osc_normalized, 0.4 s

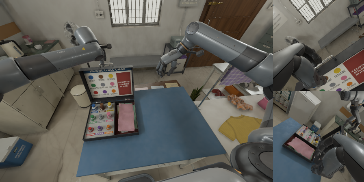R 561 -272 402, 0 0 -100, 13 99 0, 25, tips 17 26 124, 25 68 125, 6 68 125, -13 40 66. L 743 76 418, 12 -1 -99, -99 6 -12, 37, tips 17 -20 124, 26 -74 125, 6 -73 125, -13 -40 66. Base. Head -11 46. Camera 129 -16 749, 68 -14 -72, -20 -98 0

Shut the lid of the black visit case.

[0.000, 0.000, 0.000, 0.000, 0.000, 0.000, 0.47, 0.000, 0.000, 0.000, 0.000, 0.000, 0.000, 0.000, 0.000, 0.000, 0.000, 0.000, 0.000, 0.284, -0.035, -0.088, 0.000, 0.000, 0.000, 0.23, 0.000, 0.000, 0.000, 0.000, 0.000, 0.000, 0.000, 0.000, 0.000, 0.000, 0.000, 0.000, 0.000, 0.000, 0.000, 0.000, 0.000]
